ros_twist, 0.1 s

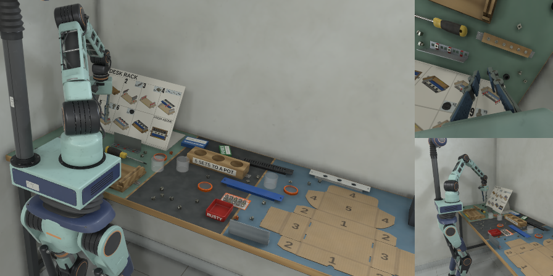R 498 267 115, 2 1 -100, -53 85 0, 24. Base. Camera -980 -825 962, 83 32 -45, 40 -91 9

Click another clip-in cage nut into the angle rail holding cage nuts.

twist: {linear: {x: 0.013, y: 0.117, z: 0.001}, angular: {x: 0.00, y: -0.01, z: 0.46}}
gripper: {position: 0.024}
cmd_vel: {linear: {x: 0.000, y: 0.000}, angular: {z: 0.00}}
